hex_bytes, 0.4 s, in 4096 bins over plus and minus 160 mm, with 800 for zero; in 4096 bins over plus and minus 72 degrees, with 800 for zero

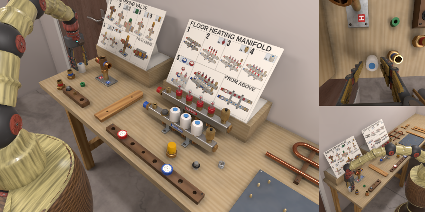R -457 713 1210, 0 100 0, -68 0 -73, 58. Base. Camera 760, 0 65 76, 100 0 0

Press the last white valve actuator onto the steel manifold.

8017FA8157FC805800DD2800800800
